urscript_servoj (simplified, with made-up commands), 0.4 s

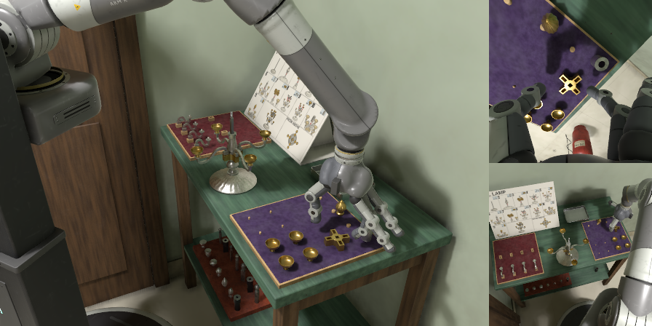R joints 72 67 6 74 -20 47 21, 300 -609 67, 0 0 -100, -12 -99 0, 77, tips 0 -59 176, 30 125 157, 0 41 178, -30 125 157. Torso joints 915. Base. Camera -516 -772 712, 77 38 -51, 44 -90 -1
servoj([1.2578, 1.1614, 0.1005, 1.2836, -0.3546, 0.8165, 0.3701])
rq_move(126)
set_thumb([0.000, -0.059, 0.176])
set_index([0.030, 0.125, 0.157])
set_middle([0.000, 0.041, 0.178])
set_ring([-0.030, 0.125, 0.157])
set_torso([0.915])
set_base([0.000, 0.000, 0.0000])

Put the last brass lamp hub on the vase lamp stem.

servoj([1.2577, 1.1657, 0.1002, 1.2801, -0.3537, 0.8143, 0.3703])
rq_move(168)
set_thumb([0.000, -0.042, 0.176])
set_middle([0.000, 0.032, 0.178])
set_base([0.000, 0.000, -0.0003])
